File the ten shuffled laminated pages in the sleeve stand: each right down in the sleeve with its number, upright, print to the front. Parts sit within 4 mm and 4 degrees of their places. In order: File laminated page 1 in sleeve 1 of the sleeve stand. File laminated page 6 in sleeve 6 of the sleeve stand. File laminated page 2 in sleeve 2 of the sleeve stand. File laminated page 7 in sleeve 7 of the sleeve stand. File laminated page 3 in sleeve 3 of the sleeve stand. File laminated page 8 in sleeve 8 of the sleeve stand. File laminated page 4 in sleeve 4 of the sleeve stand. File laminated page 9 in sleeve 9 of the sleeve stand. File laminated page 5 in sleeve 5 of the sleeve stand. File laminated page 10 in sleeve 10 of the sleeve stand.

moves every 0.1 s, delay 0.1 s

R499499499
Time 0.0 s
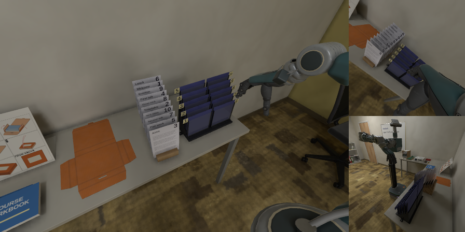C543 R569587361499600499447500585096t515488623i521606624m504606625r487607622l472604602e617532267

B501498500
B502494498
B504487496
B507480495
B510474494
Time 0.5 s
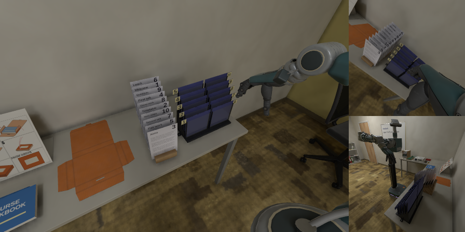C543 R569587362499600499447500585096t515488623i521606624m504606625r487607622l472604602e617533268

B511470492
R498500500 B512465491
B513461490
B515459489
B515457489
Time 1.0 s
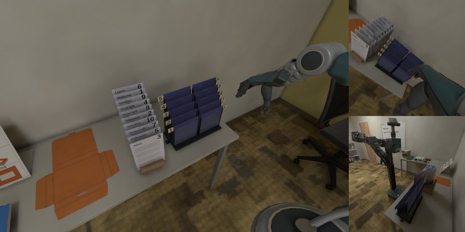C543 R569587361499600499447500585096t515488623i521606624m504606625r487607622l472604602e615533266

B515456489
B515456489
B515457488
B515458489
B514461490
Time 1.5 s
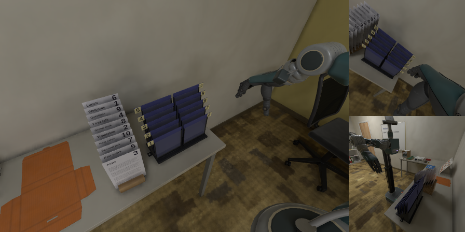C543 R568587361499600499447500585096t515488623i521606624m504606625r487607622l472604602e617532267

B513464491
B511469492
B509474493
B507480494
B505485496
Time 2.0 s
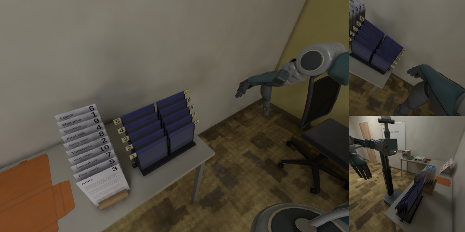C544 R568587361499600499447500585096t515488623i521606624m504606625r487607622l472604602e615532266

B503492498
hold
hold
B500500500
Ri499500500m500496500
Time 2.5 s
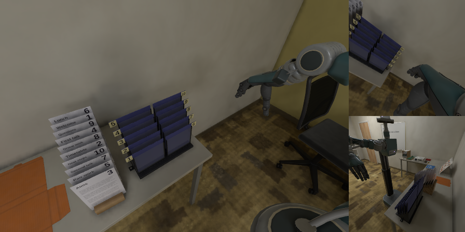C543 R568587361499600499447500585096t515488623i521606624m504606625r487607622l472604602e617532267

Ri497500500m500476497r500484501l500495502
Ri496500500m501450480r500456492l502471507
Ri495500500m502446456r502438465l506442491
Rm502466457r503453448l507442463
Rm501488474l505468455
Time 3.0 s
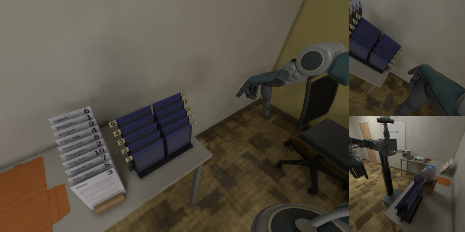C543 R568587361499600499447500585073t515488623i516605624m506546586r489542589l478545593e617532267

Rl501493467
Rm500499495r500500495l500500490
Rr500501495l500501495
Rr500501496l501500498
Rr500500498
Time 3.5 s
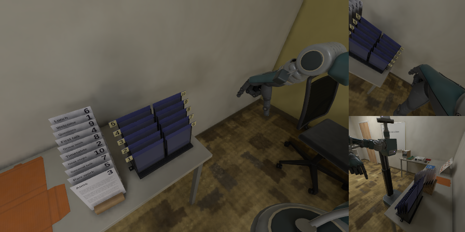C543 R569587361499600499447500585072t515488623i515605624m506544575r490540567l479539560e617532267

Rr500500499l500500499
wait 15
R489500501t500504501i500490502
R477500504500501501500t500510502i500484502
R463500508499501502500t500511501i500484501
R453499511499501502500t500513500i500489500
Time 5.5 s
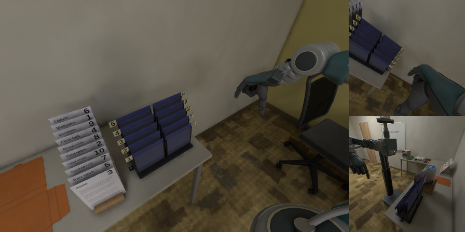C543 R562587363498600499448500585059t515495625i515593626m506543574r490540566l479539559e616533273

R444500512500501502500t500510500i500489500
R439500511500502503500t500511500i500488500
R437500510499502504500t500512500i500489500
R437500509499501504500t500510500i500488500
R437500508499502503500t500510500i500487500
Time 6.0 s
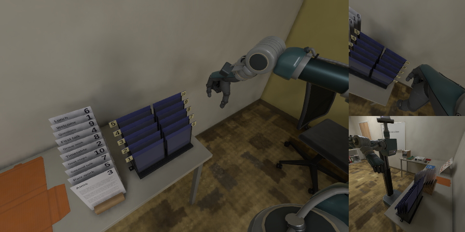C543 R534588368494600497450499587034t515511625i515576626m506543574r490540566l479539559e610545292

R436500506499502503500t500509500i501487500
R436500505500501503500t500510500i500493500e456538544
R436500503500501503500t500511500i500496500e454529538
R436499501500502504500e450524534
R436500500499502504500t500506498i501491497m500500499e448518530
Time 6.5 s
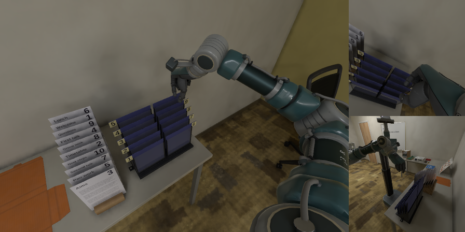C544 R497588371487599495453498588010t515527625i516561626m506543574r490540566l479539559e582570321

R437500499499501503500t500502500i500499500m500501500
R437500498499501503500t500503499i500498499m500501500
R437500496500502504500t501509498i501494498m500500498r500501498l500501499
R437501494500502504500t500502500i500503500m500499500r500500501l500500501
R437500492499502504500i499505501r500500501
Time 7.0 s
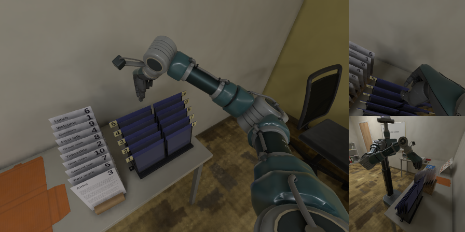C544 R466588371481598494455497589001t516534623i516556624m506544574r490540565l478539559e559576330

R437500490499502504500
R438500488500502503500
R439500487500502503500l501500500e449496500
R440500486500502504500
R443500485500501504500
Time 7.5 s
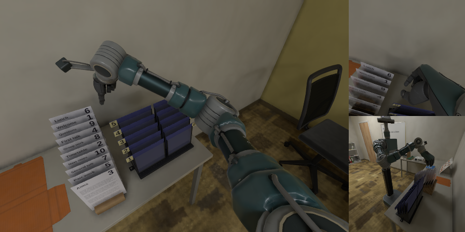C544 R432589366475597492459497591003t515533624i516560625m506543574r490540566l479539560e529576333

R450502485499501503500
R458505486499501503500
R469508490
R479510493501501502500
R490509496
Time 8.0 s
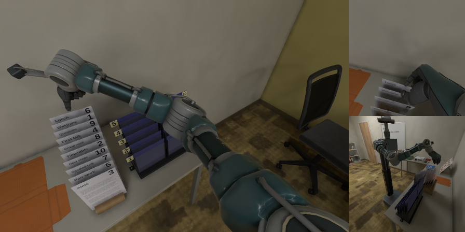C544 R406591359470595491461496592003t515533624i516560625m506543574r490540566l479539560e507576328

R496506497
R499503498500500500500
hold
hold
hold
hold
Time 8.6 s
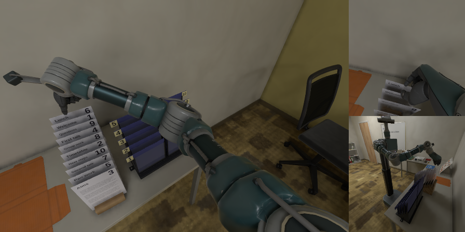C544 R404594358469595492461495592003t515533624i516560625m506543574r490540566l479539560e506577327

hold
R500499497
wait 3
R500511497
R499522495e503509498
R498525496
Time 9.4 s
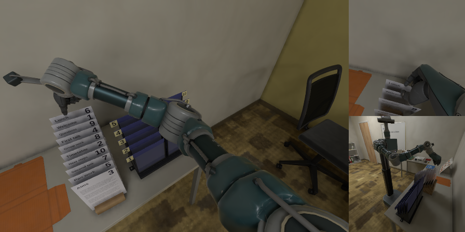C544 R404597358469595492461496592003t515533624i516560625m506543574r490540566l479539560e507579327

R499521497
R500519497
R500515497
R500509498
hold
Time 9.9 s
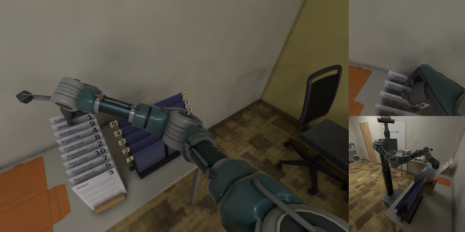C544 R403608357469595492461495592003t515533624i516560625m506543574r490540566l479539560e509584325

hold
Rt500504500i501497500
hold
Rt499504500i500496500
Rt500504500i500496500
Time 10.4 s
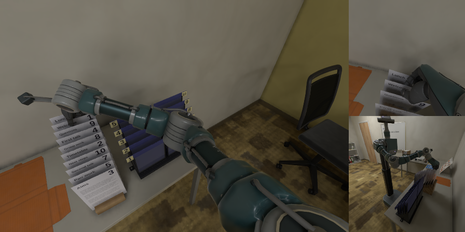C544 R403608357469595492461495592000t515537624i516557625m506543574r490540566l479539560e509584326

Rt500504500i500496500
Rt500504500i500496500
Rt500504500i501496500
Rt500502499i500497499l500500499
Rt501506497i501493497m500500498r500500497l500500498
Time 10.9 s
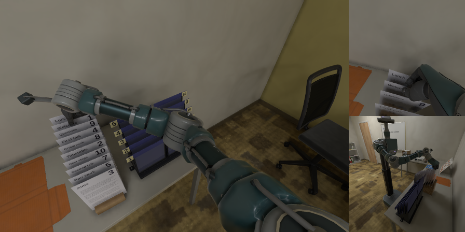C544 R403608357469595492461495592000t515541625i516554626m506543574r490540566l479539560e508584326

Rt501510495i502490495m500500497l500500497
R499498498t501507498i501494498m500500497r500500497l501500497
R499493498m500500497r500500497
R499485498i501494498m500500497r500500497l501501497
R500476498500499500500t500503499i500496499m500500497r500500497
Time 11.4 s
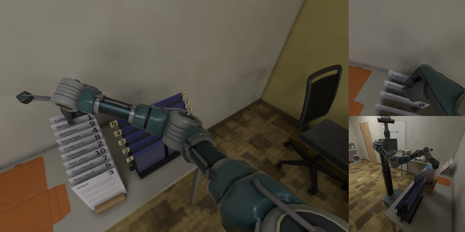C544 R403606357469595492461496592000t515541624i516553625m506543570r490540562l479539556e508584325

R500465499m500500497r500501498l500501498
R499456499m500501498
R499449499t501505498r499501499e490470505
R500444499e490465505
R503441500
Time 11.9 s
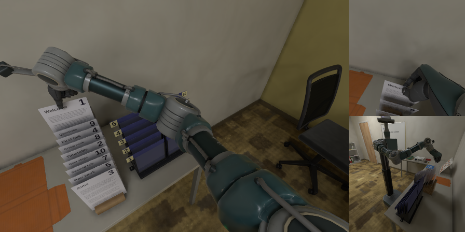C544 R403581357469595492461495592000t515541624i516553626m506544566r490541559l479540554e504570328

R507442502
R513448505
R519457507499500500500
R527469507
R535481506500499501500
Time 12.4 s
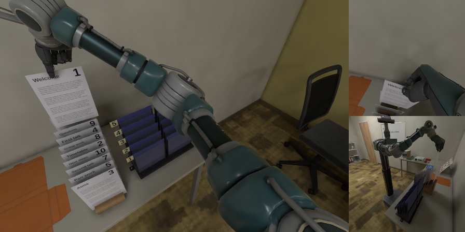C544 R410557361469595491461496592000t515541624i516553626m506544566r490541559l479540554e504557330

R544490505499499502500e538504512
R552496503498498501500t501505499i501495498e544510511
R557499500498498501500r500501500e548516508
R560500495498497502500t501506499i501494498e551518505
R560503492498497502500t501508498i501493498m500500499r500501499l500501499e554517502
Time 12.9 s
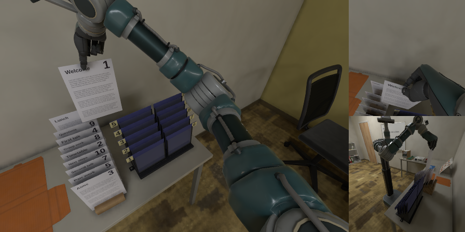C544 R437554363467594488458497591000t515541624i517553625m506544566r490541559l479540554e524561335

R559509491498497502500t501509497i501492497m500500498r500501498
R554518491497497502500t502510496i502490496m500500497l500501498
R547528491t502510496i502489495m500501498r500501498
R538538493498498501500i502489496m500501498r500501498
R530544494499498501500t501509497i501491497
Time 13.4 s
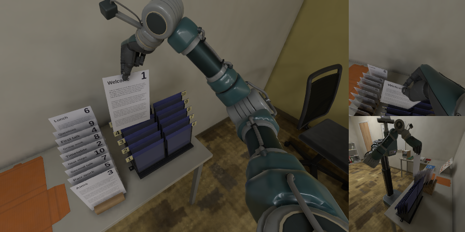C544 R466563359464592484454498589000t515541624i517552625m506545564r490543557l478541552e553571333

R522543495499498501500t501505498i501495498
R514536496t501504499i501496499m500499502r500499501l500500501
R506526497m500499503r500499502
R501516498l501499502
R500508499i500495498m500500502r500500502
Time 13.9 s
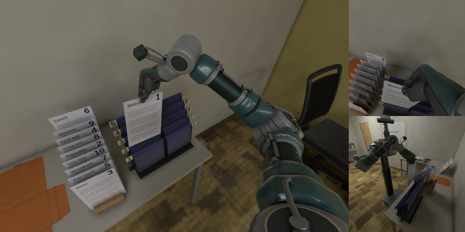C544 R474582358463591481453499588000t515541624i517553626m506544565r490542558l478541552e571582324

hold
hold
hold
R499513495500500499500
R499526492501500498500
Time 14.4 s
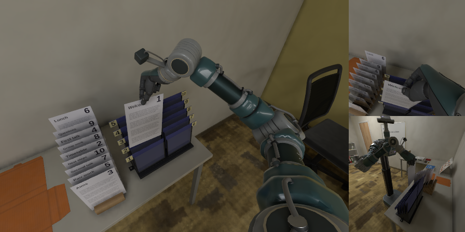C544 R475585358463591481453499588000t515541624i516553625m506544566r490542559l479540554e573583323

R500527494
R500521497501500500500
R499514498503500503500
R499508498506500504500
R501508499506500504500
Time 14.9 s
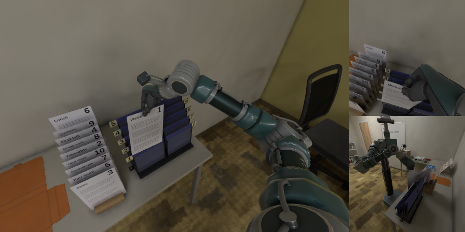C544 R475595357462591485453495588000t515541624i516553625m506544566r490542559l479540554e576587319

R502511500
R505513503
R506514504
R499518499501501497500
R491523494503502494500
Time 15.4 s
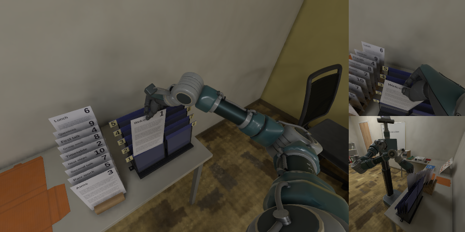C544 R476604358461591489453491588000t515541624i516553625m506544566r490542559l479540554e580589315

R486531492502502493500
R487538492501501494500
R491542494501501495500e493514495
R495542496501500496500e497512493
R498537497500500498500
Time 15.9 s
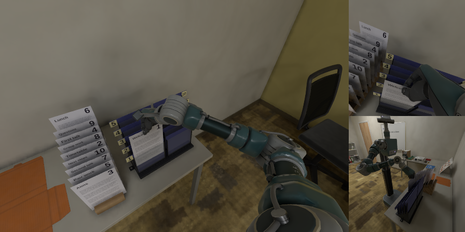C544 R471624356470595492454493588000t515541624i516553625m506544566r490542559l479540554e575597313

R499529497
R499518498
R500510499
R500504499
hold
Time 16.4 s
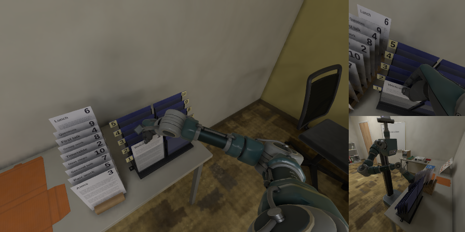C544 R471634355470595491454494589000t515541624i516553625m506544566r490542559l479540554e575601311

hold
R499500498t501504499i501497499
R499501499t500501500i500499500
Rt500499500i500501500
Rt500498500i500501500
Rt500498500i500502500
Rt500497500i499503500
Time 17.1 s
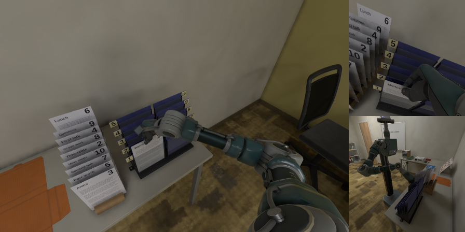C544 R471635355470595491454494589000t515539624i517554626m506544567r490542559l479540554e575601311

Rt500495500i499505500m500500501r500500501l500500501
Ri499505500m500500502r500500502l500499502
Rt500497500m500500502r500500503l500498503
Rm500500502l501498503
R500499498t500499500m500500502r500500502
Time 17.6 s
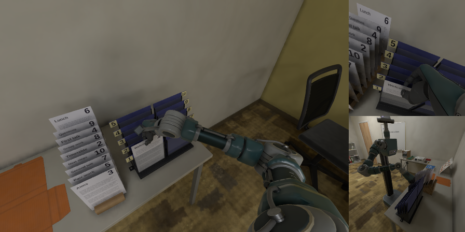C544 R471635355470595491454494589003t515534624i516559625m506545568r490542561l479539556e575601311

R500497498i500501500m500500502r499500502l500500502
R500491498m500500502
R499483499m500500502r500500502
R494472499m500500502r500499501l500501501
R486459500500501500500r500499501
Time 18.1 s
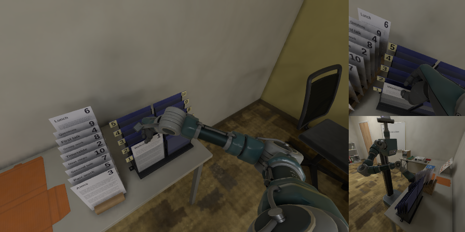C544 R470628355470595491454494589004t515533624i516560626m506544572r490542565l478539559e574599313

R472455501m500500501r500499501
R456458503499501500500m500499501
R444465505499502500500
R440470505500502500500m500499501e436491521
R439473504500502500500
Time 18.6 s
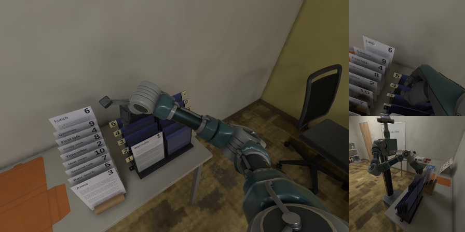C544 R450609358470595491456495590004t515533624i516560626m506544574r490541566l478539559e553598322

R440473504500502500500
R440473504500502501500
R440474505500502501500
R444477505
R450481504500502500500
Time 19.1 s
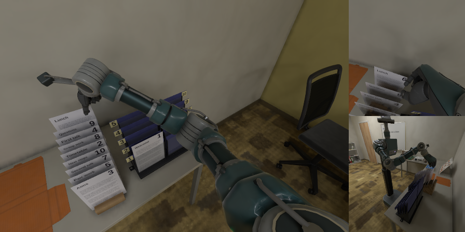C544 R415593361470595491459496591004t515533624i516560626m506543574r490541566l478539559e513585327

R459488503
R468496502
R480502501501501501500
R491504500
R498504500
